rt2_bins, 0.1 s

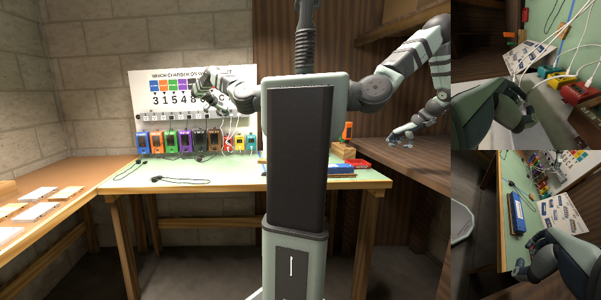R 333 -378 174, 0 0 -100, 42 91 0, 14, tips 14 21 90, 14 58 91, 5 37 62, -9 33 55. L 555 528 282, 58 20 -79, -33 94 0, 7, tips 14 -25 90, 15 -53 91, 5 -36 62, -9 -33 55. Base. Camera -820 -64 447, 89 38 -25, 38 -92 -5

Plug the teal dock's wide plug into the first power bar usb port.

0 128 128 128 128 128 128 210 128 128 128 128 128 128 128 128 128 128 128 128 127 128 129 125 127 128 234 128 128 128 128 128 128 128 128 128 128 128 128 128 128 128
